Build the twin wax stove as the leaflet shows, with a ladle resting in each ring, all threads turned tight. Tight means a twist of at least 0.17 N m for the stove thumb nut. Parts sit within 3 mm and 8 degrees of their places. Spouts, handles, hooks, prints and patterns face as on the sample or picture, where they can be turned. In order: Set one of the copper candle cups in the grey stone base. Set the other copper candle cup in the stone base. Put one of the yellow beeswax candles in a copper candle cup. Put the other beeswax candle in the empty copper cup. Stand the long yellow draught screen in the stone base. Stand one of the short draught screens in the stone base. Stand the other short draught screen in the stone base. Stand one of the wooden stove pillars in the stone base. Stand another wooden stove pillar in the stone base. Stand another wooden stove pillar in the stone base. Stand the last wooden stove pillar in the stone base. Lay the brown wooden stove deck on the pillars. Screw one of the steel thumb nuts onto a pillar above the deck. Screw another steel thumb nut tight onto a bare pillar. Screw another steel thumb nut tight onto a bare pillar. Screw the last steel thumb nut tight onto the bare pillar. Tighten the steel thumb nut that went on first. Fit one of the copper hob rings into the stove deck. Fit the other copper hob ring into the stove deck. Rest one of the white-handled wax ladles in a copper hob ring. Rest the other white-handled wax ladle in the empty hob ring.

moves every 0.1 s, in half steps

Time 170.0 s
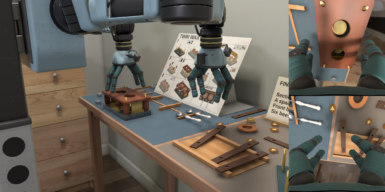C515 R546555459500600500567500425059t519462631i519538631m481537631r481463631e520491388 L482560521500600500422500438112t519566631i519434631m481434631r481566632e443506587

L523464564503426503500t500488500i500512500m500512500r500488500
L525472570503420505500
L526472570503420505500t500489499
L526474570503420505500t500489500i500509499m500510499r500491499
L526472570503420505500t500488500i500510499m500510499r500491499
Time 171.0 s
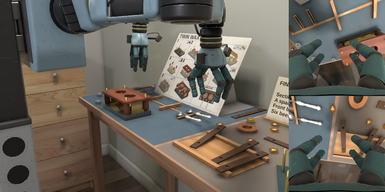C515 R546555460500600500567500425059t519462631i519538631m481537631r481463631e519490388 L493549548493600498519499402059t519535631i519460631m481462631r481541631e434500593

L526474570499420504500t500495500i500512500m500511500r500488500
L525474570499420504500t500496500i500505500m500505500r500494500
L523472573499420504500i500505500m500505500r500495500
L523472571497418503500t500497499i500504499m500504499r500496499
L525472570497418503500t500490497i500515496m500515496r500485496
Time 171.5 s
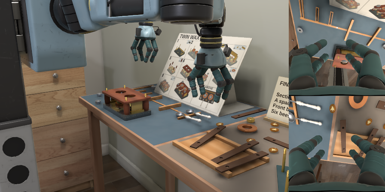C515 R546555460500600500567500425059t519462631i519538631m481537631r481463631e520490388 L499543564492599491574500433037t519526631i519472631m481474631r481528631e432497594

L525474570496418501500t500496499i500505499m500505499r500494499
L525474570496420501500t500502501i500499501m500498501r500500501
L523474573496420501500r500505502
L523474571496420501500
L523474571496420501500
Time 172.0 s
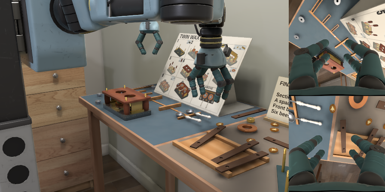C515 R546555460500600500567500425059t519462631i519538631m481537631r481463631e519490388 L504538578497599485598500480033t519525631i519476631m481476631r481524631e431496595

L524484568496420499500
L524502568496420499500
L521536563498426499500
L516574554498438499500
L510606539499454498500
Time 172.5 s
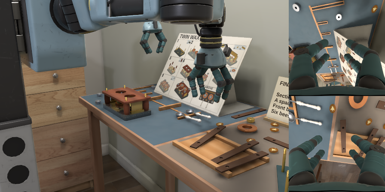C515 R546555460500600500567500425059t519462631i519538631m481537631r481463631e519490388 L510540593507598482592501540035t519526631i519475631m481475631r481525631e431497595

L506626521499474498500
L500632508
L498632501
L498616499
L497590497
